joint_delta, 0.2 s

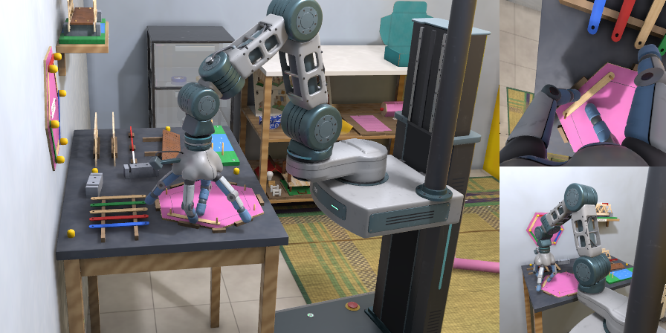R joints -9 -3 8 123 0 48 141, 536 92 804, 0 0 -100, -62 -78 0, 19, tips 0 -19 157, 117 0 144, 0 19 158, -117 0 144. Torso joints 462. Camera 903 1321 1442, -34 -86 -38, -93 35 4

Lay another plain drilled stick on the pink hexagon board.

R500500500500500500500499t500500500i506500495m500501500r494500495
